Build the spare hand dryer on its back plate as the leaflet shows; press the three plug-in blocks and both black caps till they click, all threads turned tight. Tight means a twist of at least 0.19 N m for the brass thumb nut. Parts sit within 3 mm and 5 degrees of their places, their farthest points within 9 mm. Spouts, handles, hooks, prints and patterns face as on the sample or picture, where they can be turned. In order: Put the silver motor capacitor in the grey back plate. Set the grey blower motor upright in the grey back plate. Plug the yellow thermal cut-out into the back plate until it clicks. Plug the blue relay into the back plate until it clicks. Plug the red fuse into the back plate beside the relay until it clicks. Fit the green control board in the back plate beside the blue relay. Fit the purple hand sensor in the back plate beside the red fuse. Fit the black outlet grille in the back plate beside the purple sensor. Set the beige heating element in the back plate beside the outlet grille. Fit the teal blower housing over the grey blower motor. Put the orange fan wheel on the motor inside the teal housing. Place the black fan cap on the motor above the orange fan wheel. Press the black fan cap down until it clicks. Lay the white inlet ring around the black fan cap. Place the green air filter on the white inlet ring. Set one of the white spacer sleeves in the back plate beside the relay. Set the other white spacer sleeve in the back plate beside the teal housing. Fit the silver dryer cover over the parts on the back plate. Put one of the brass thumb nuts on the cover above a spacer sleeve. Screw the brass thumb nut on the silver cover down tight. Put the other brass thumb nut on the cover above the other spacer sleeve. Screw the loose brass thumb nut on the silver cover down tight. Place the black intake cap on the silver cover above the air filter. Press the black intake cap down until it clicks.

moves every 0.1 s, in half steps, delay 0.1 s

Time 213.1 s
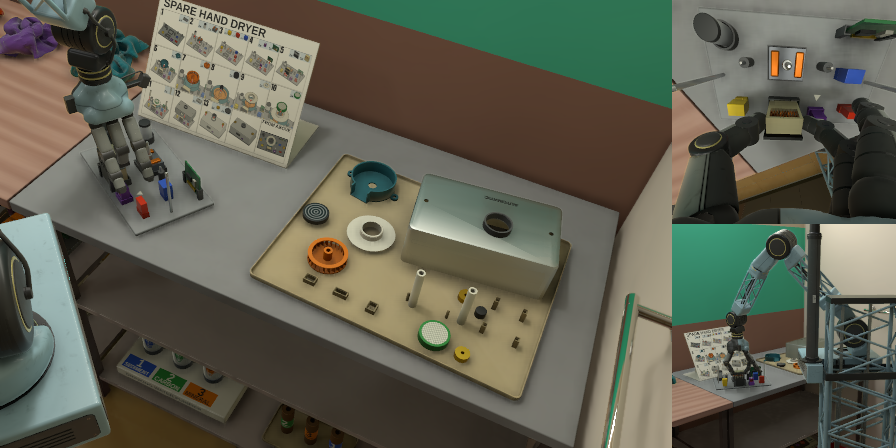C546 R403720509503600498558497419042t500466676i530597676m500532678r470606671e379560442

hold
hold
R500504500
R502510501
R502510501
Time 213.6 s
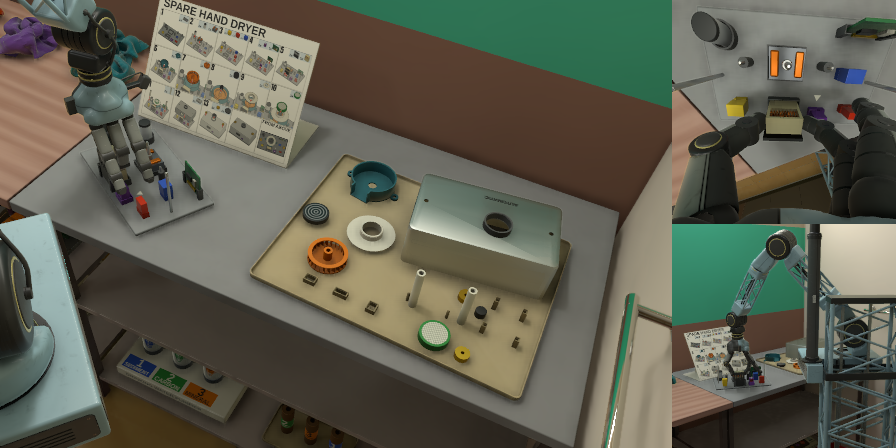C546 R403721509503600498558497419042t500466676i530597676m500532678r470606671e379560442

R501508498
hold
hold
R500502500
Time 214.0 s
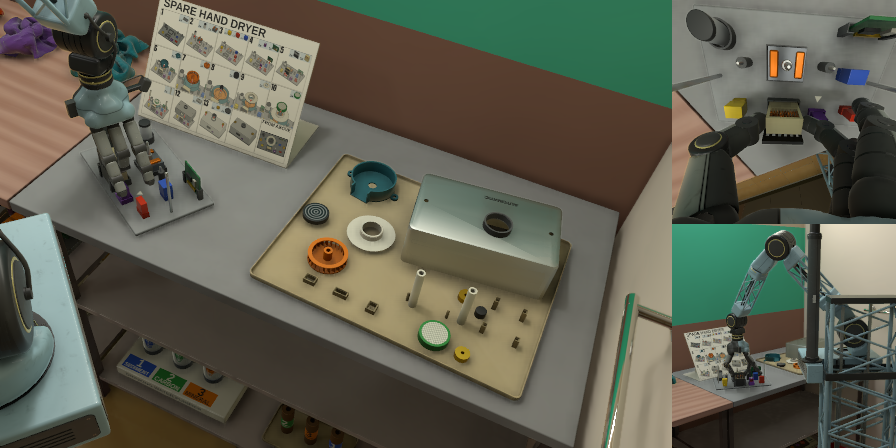C546 R403722509503600498558497419042t500466676i530597676m500532678r470606671e379561443

hold
Rt500508498m500487497r500501499
Rt500502499m500496499
Rt500499500m500501500r500501500
hold
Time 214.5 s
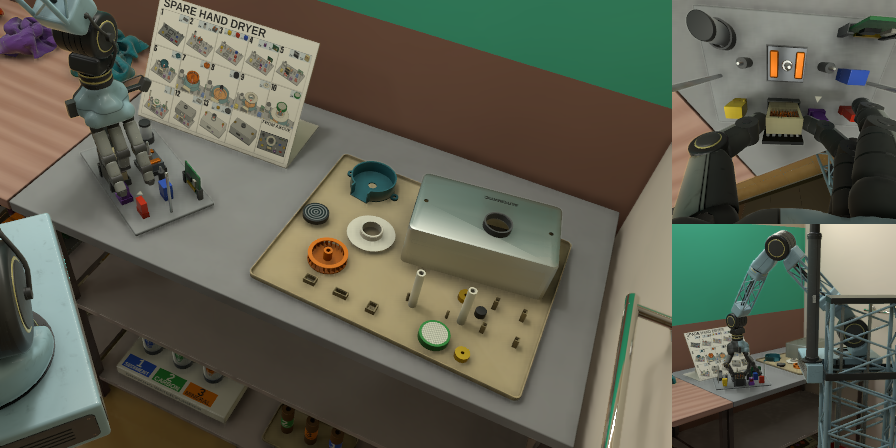C546 R403722509503600498558497419043t500466676i530597676m500532678r470604673e379561444

Rt500499500
Rt500499500m500501500
Rt500497500m500503500r500499501
Rt500496500
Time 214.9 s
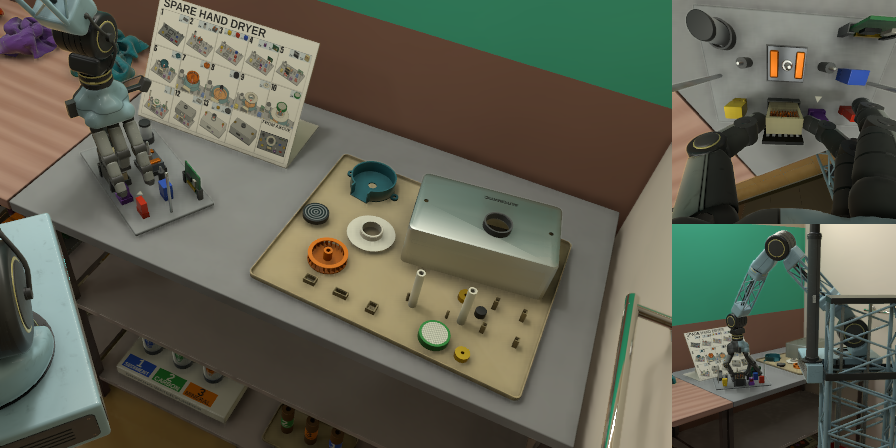C546 R403722509503600498558497419047t500464676i530597676m500534678r470606671e379561444

Rr500499501
Rt500498500i500512493r500509494
R500496500i500517490r500513491
R500484500i500516490r500510493
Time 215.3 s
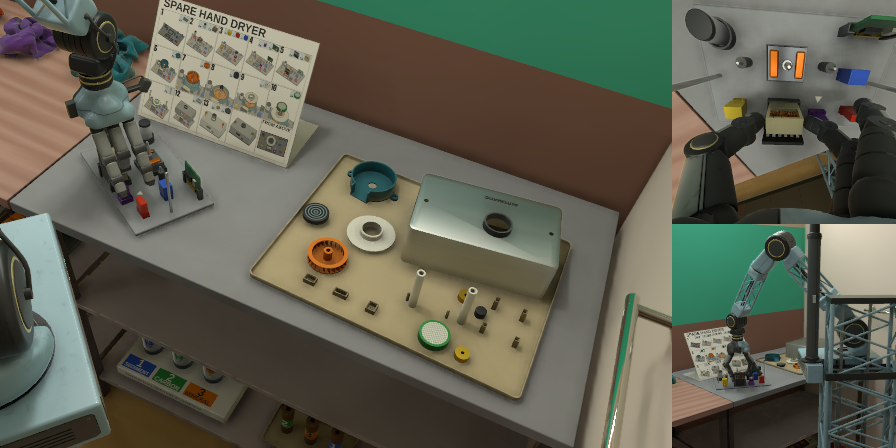C546 R403722509503600498558497419052t500461676i530602673m500536678r470609670e379561444

R501470498i500515489r500512490
R501464498i500512490r500507494
R501470498i500510492
R500482500r500505496
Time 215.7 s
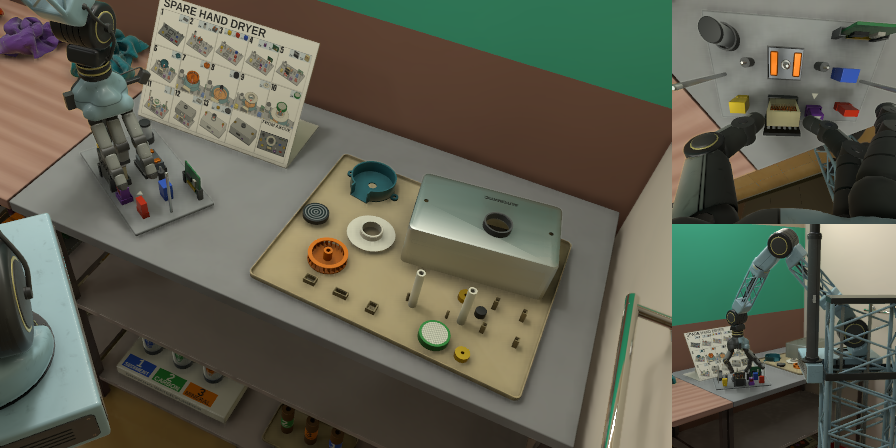C546 R404716509503600498558497418052t500461676i530620660m500536678r470619662e379558440

hold
Rr500505496
Rr500503497
R500498500t500498500m500502500
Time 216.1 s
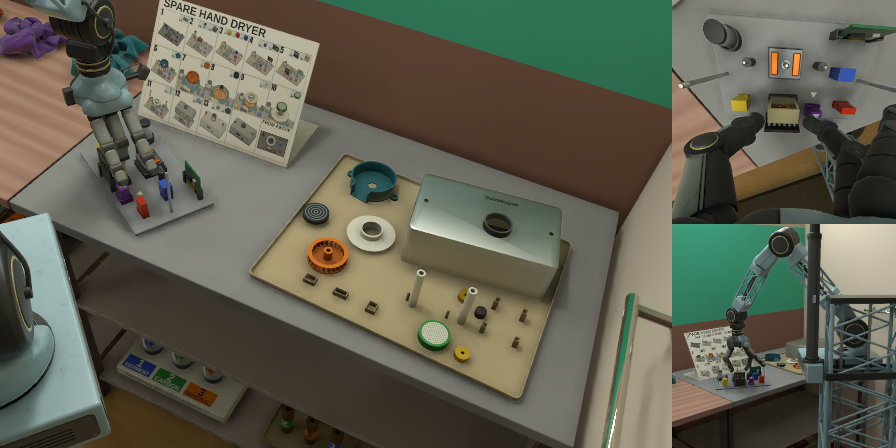C546 R404715509503600498558497419052t500461676i530625657m500536678r470624658e379557439

R502480501498498499500t500494500m500506500r500502498
R511462500498496499500t500491500m500509500
R544460501496490501500t500489500m500511500
R582472502494484500500t500488500m500512500
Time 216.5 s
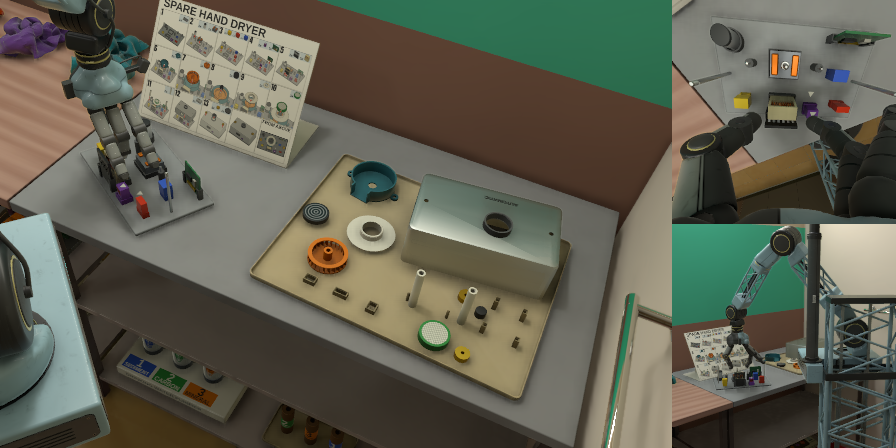C546 R405710509503600497560496420064t500455676i530625657m500543678r470622659e380556437

R610486508494478500500t500488500m500512500
R614494508494476500500t500487500m500512500r500503497
R617498507492474499500t500487500m500512500
R617500507492476499500t500489500m500510500
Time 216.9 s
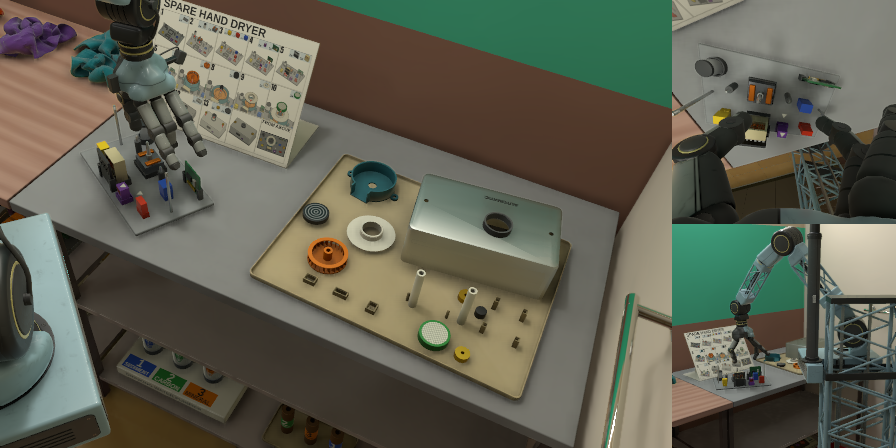C546 R426707511504600493571492430092t500442676i530625657m500557678r470623659e390556440

R617502507492476499500
R617500507492476499500
R617500507491474501500t500498500
R615500506491476501500
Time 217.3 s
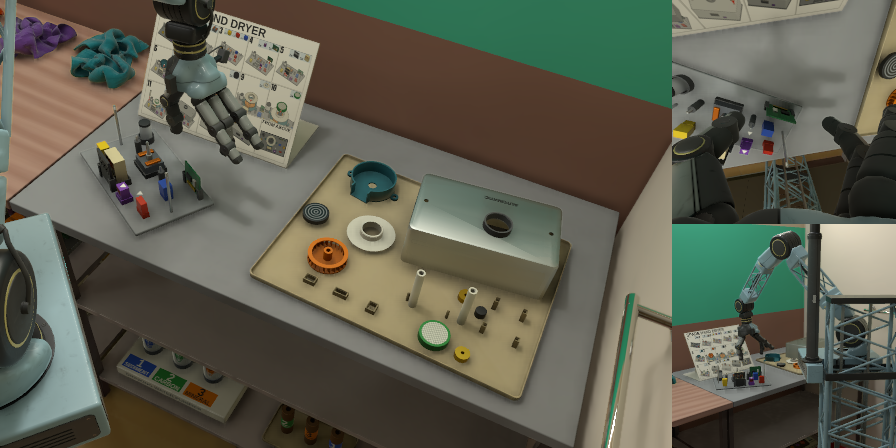C546 R450707512505599487583489445108t500434676i530625657m500565678r470622659e402560446

R615500506491476501500
R615500506493476502500
R617500507493476502500e559536526
R618500505491476501500
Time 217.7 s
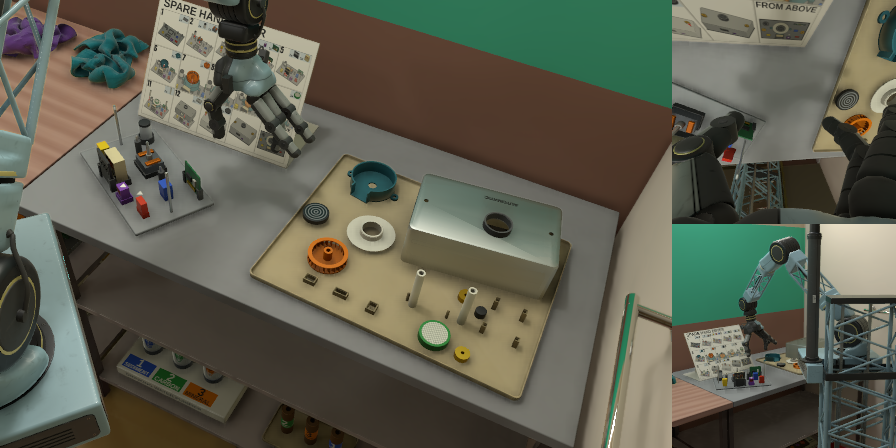C546 R474707514506598482591487461108t500433676i530625657m500565678r470622659e416566452

R615500506491476501500
R614500508491476501500
R617500507493476502500
R615500506492476504500
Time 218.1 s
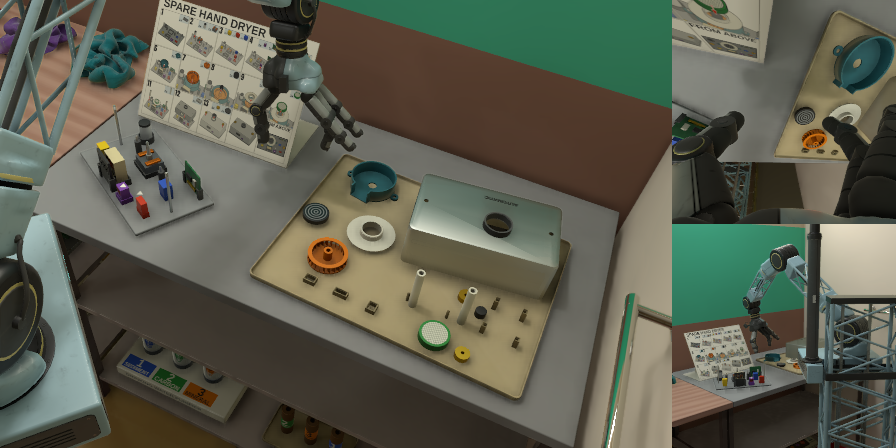C546 R498707515508597477597487479109t500433676i530625657m500565678r470622659e428575457

R615500506492476504500
R617502507490476503500
R615504506490476503500
R611512505492476504500
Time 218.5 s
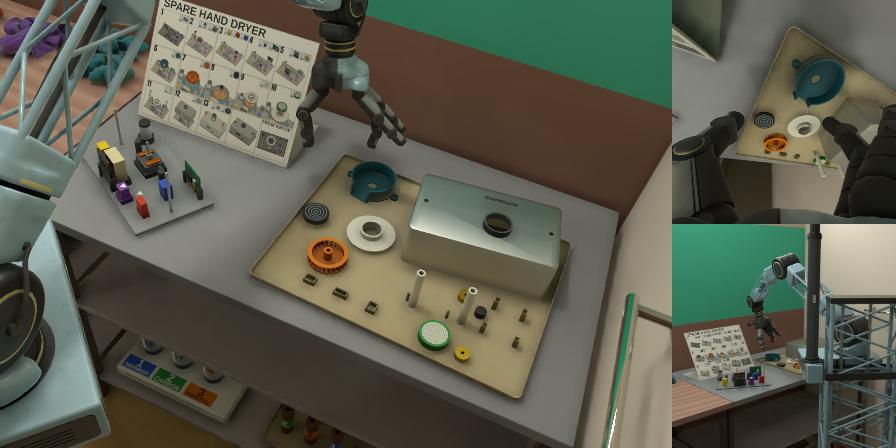C546 R521707517509596472599489497109t500433676i530625657m500565678r470622659e444586460

R589538503494482504500
R563566502495488502500
R531576503498492499500
R512564502
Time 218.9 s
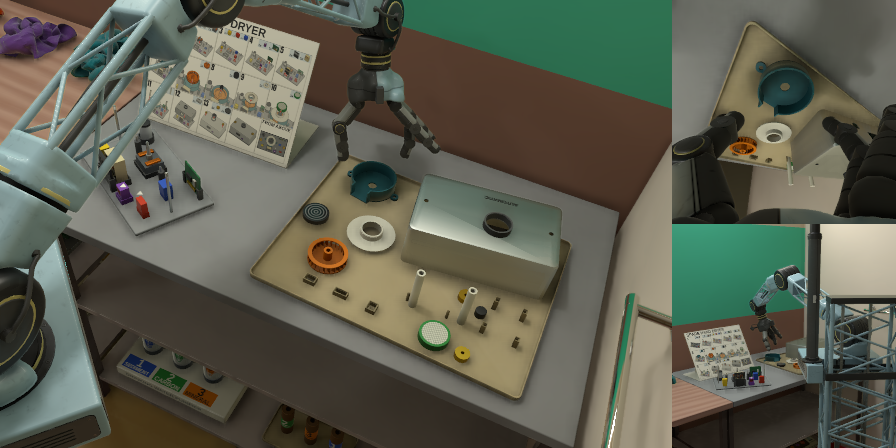C546 R538717518510594469599493509109t500433676i530625657m500565678r470622659e457601463

R501534498
R498514499
hold
hold
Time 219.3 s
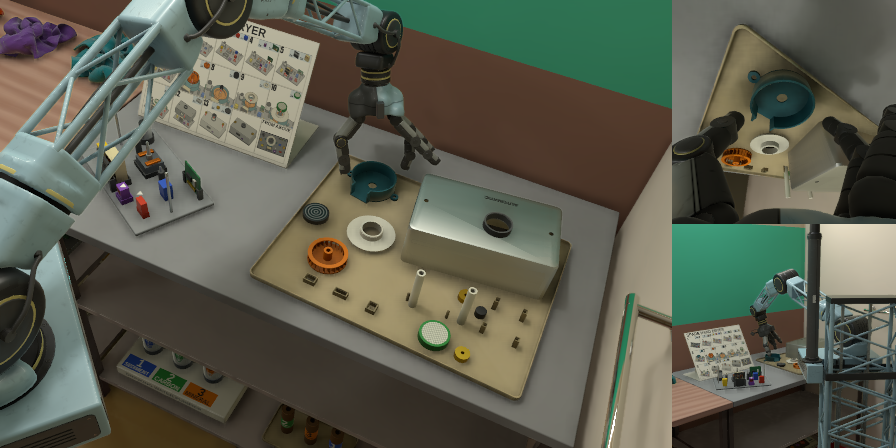C546 R539723518511595469599492510109t500433676i530625657m500565678r470622659e459606465

hold
hold
R503516499500502500500
R503534499
R503546499
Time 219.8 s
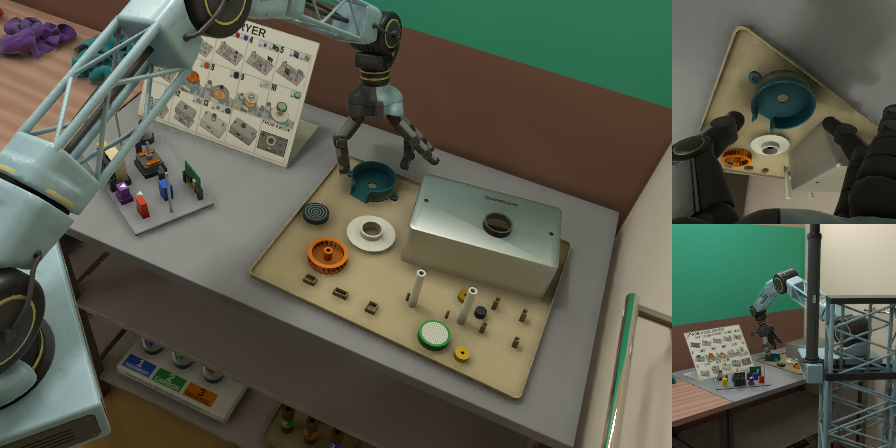C546 R539724518511595470599491509109t500433676i530625657m500565678r470622659e459606465

R500538500
R498522499
R500508500
hold
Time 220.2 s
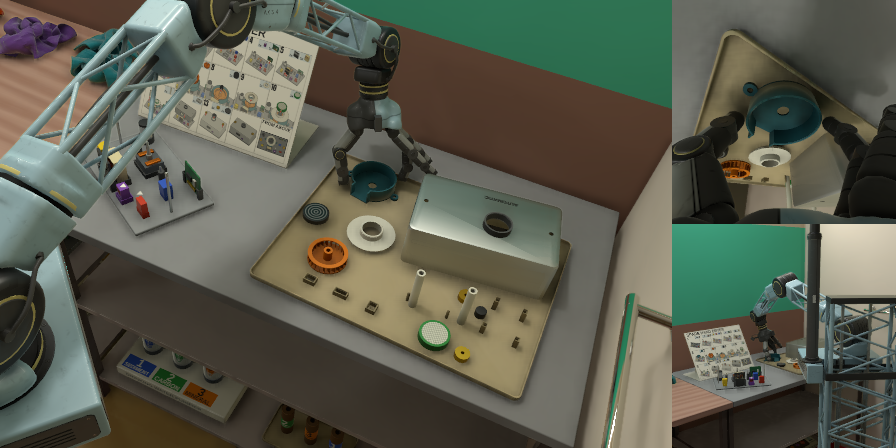C546 R539732518511595469599492509109t500433676i530625657m500565678r470622659e460611466

hold
Rt500503500m500498500r500502498
Rt500506500m500495500
hold
Rm500495500r500503497
Rm500495500
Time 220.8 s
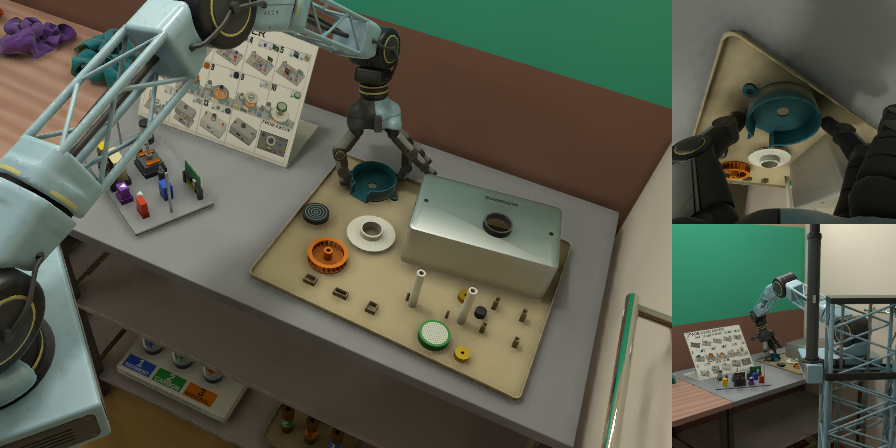C546 R539732518511595469599492509101t500437676i530625657m500561678r470621660e460611466

Rm500495500
Rt500499500m500498500
Rt500502500i500497502m500494500r500502498
Rt500506500i500493506m500490500r500498501
Rt500507500i500493506m500488500r500494505
Rt500510500i500492506m500487500r500493505
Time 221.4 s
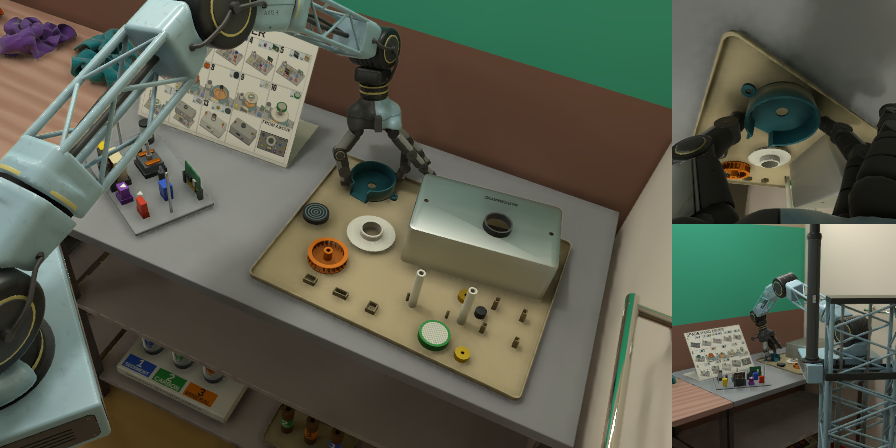C546 R539732518511595469599492509096t500438676i530620661m500557678r470617663e460611466

Ri500492506r500495504
Ri500492506r500495503
Ri500492505r500494504
Ri500492505
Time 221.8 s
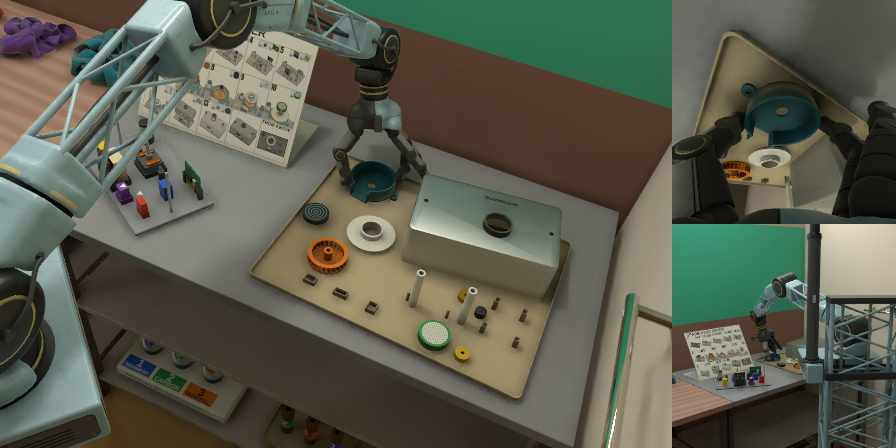C546 R539732518511595469599492509095t500438676i530611668m500557678r470610669e460611466

R500496500i500492505r500494503
R500482500i500492505r500496502
R500462500i500493504r500496502
R498446499i500496502r500495502
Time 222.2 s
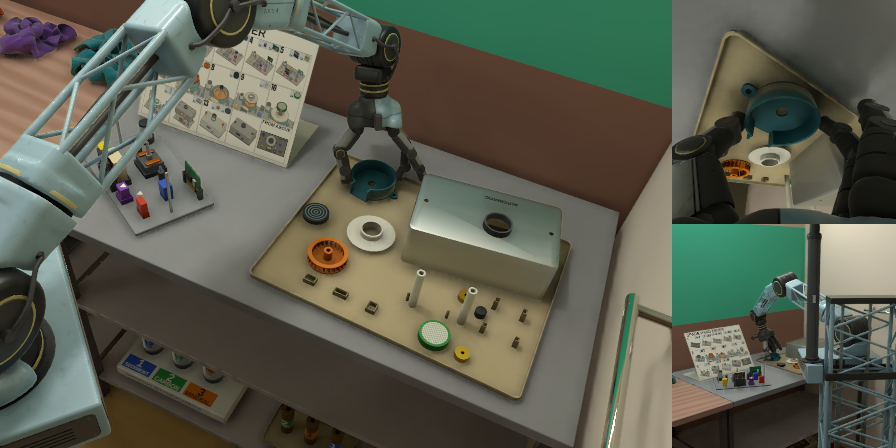C546 R539730518511595469599492509095t500438676i530602674m500557678r470603672e460610466

R494436498
R479420499499502502500i500498500r500495502
R461408501499504502500r500495502
R437412503500506500500i500497501m500487499
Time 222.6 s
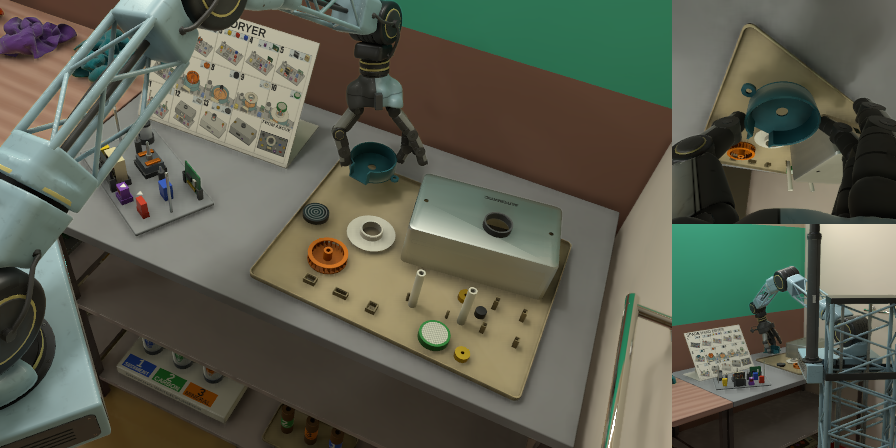C546 R536716518510595469599492508095t500439676i530598675m500557678r470598675e458602464

R416430503500506500500
R399454503500506500500
R390472502499508502500
R387488501497510501500
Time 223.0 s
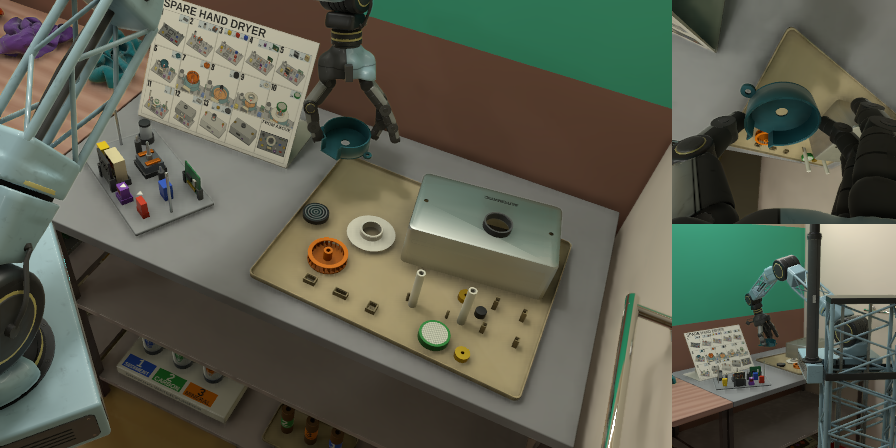C546 R519703518509595470600491504095t500438676i530596676m500557678r470595676e446588460

R386494503497510501500
R385498505499508502500
R386498503499508502500
R388498504500508500500
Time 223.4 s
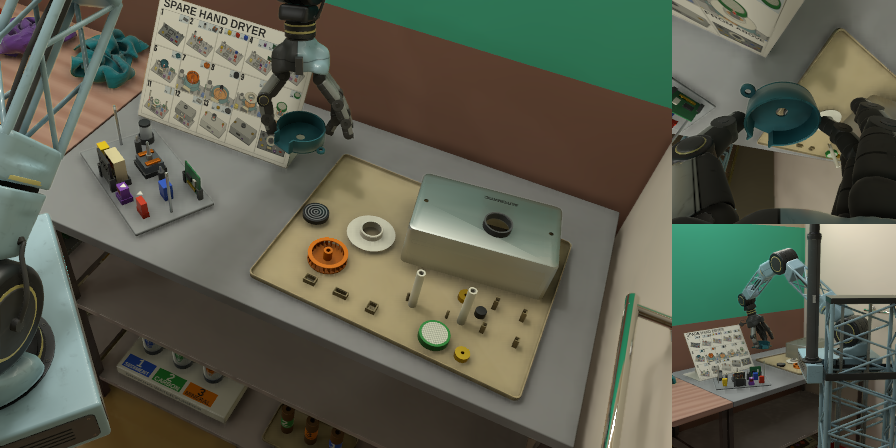C546 R495702519507595469600492497095t500438676i530595676m500557678r470595676e433579459

R386500503500508500500
R385500505499508502500
R386500503499510502500
R386498503499510502500
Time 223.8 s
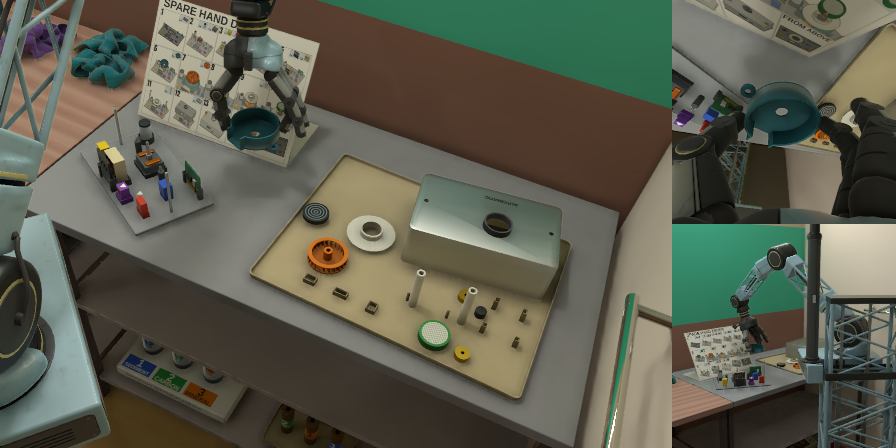C546 R472702519505595469599492492095t500438676i530595676m500556678r470595676e421573457

R386498503499508502500e440484495
R386498503499508502500e440486495
R386500503500508500500e445488493
R389504502500508500500
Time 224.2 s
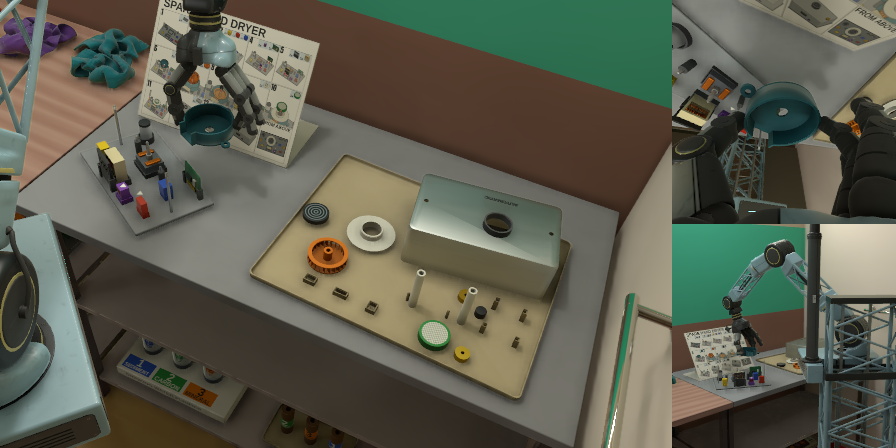C546 R448702520503595468599492485095t500438676i530595676m500556678r470595676e409569456

R392506503500508500500
R394514504499508502500
R402522505499508502500
R427532501499506502500
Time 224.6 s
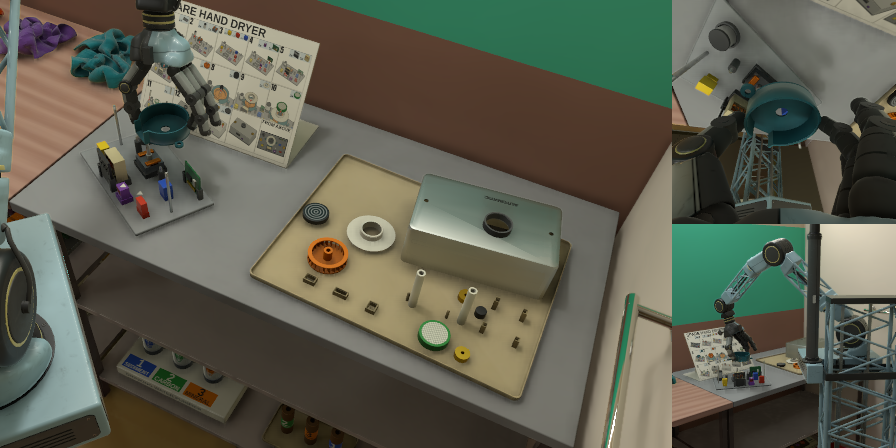C546 R426704520502595468598491480095t500438676i530595676m500556678r470595676e399568454

R458536499
R481526499
hold
R500500500
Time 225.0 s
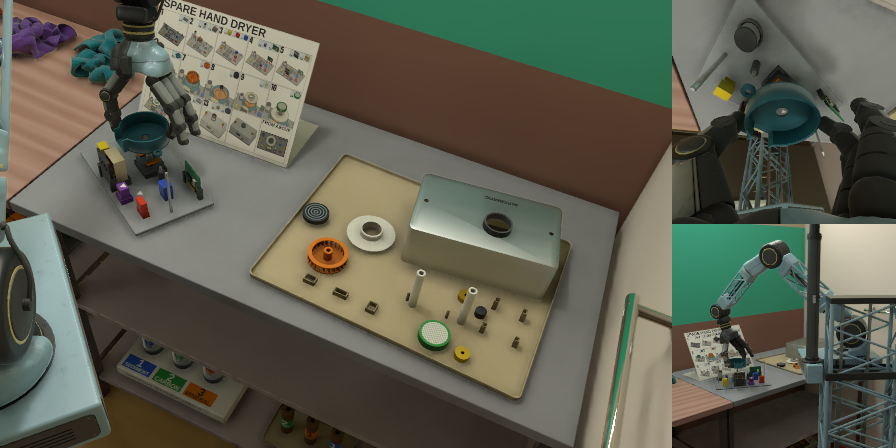C546 R418710520501595468597492478095t500438676i530595676m500556678r470595676e395570456

hold
R502502501
R501510498498500499500
R501520498497500497500
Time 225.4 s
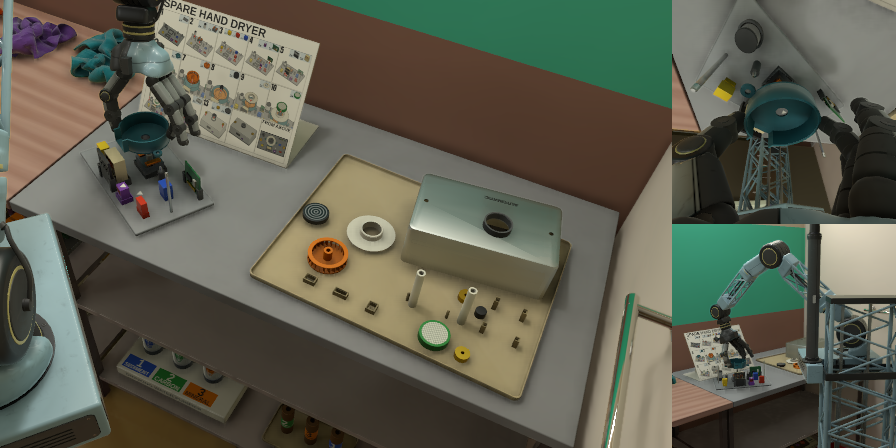C546 R418710520501595468597492478095t500438676i530595676m500556678r470595676e395571456

R500530500
R500534500
R501530498
R501518498
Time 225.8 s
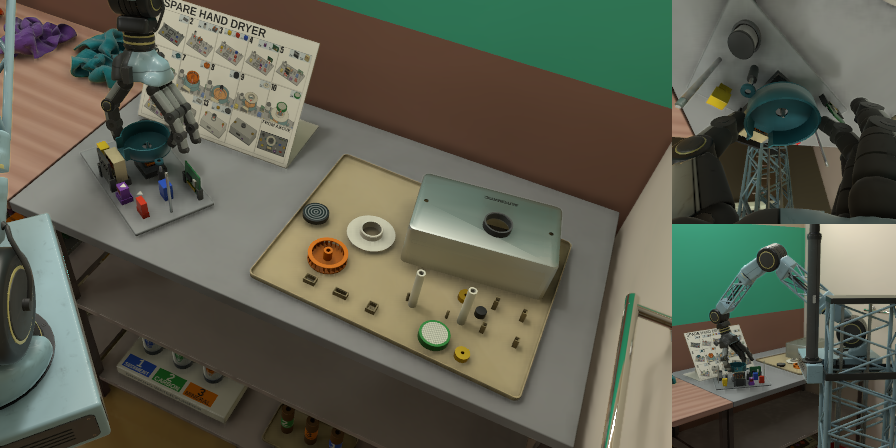C546 R418717520502594466597490478095t500438676i530595676m500556678r470595676e394574459

R500510500
R500508500
R500510500
R500508500
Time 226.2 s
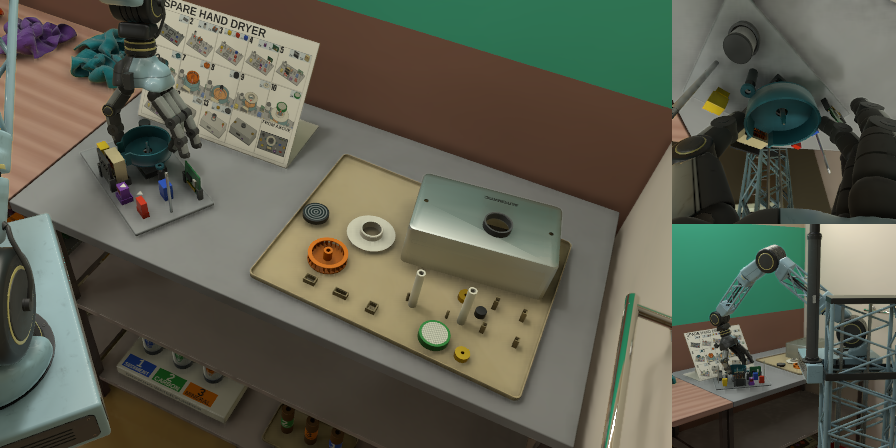C546 R418719520502594466597490478095t500438676i530595676m500556678r470595676e394576461

R501506498
hold
hold
hold
R500504500
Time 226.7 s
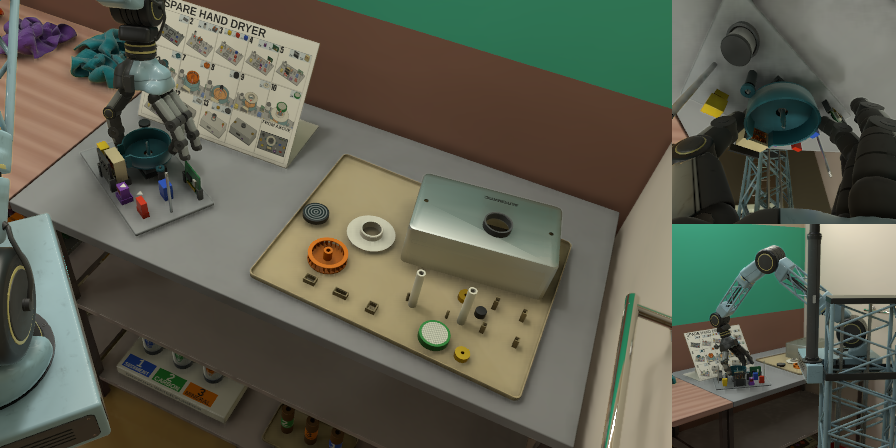C546 R418720520502594466597490478095t500438676i530595676m500556678r470595676e394576461

R501510498
R501510498
hold
R500500500
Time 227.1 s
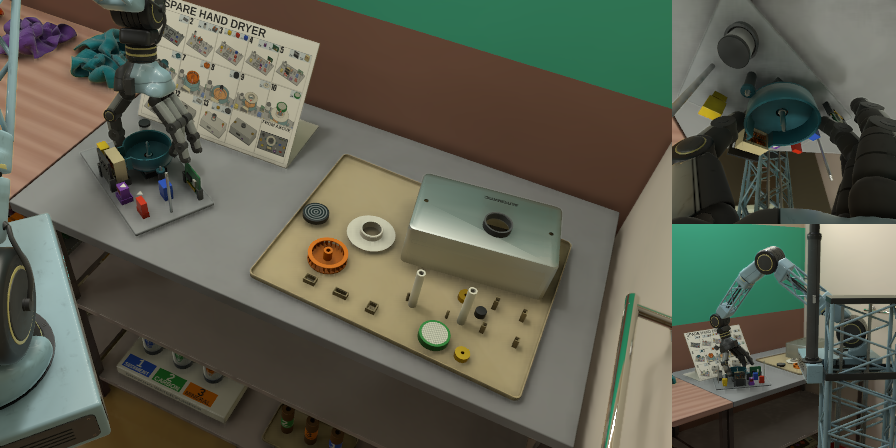C546 R418722520502594466597490478095t500438676i530595676m500557678r470595676e394577462

hold
Rt500507500i500499500m500490500
Rt500502500i500499500m500497500
Rt500499500i500501500m500501500
Ri500501500
Rt500499500
Rt500499500m500501500
Rt500497501m500503500
Rt500495501m500504500
Rt500495501i500503498m500504500r500504498
Rt500493500i500516491m500506500r500515492
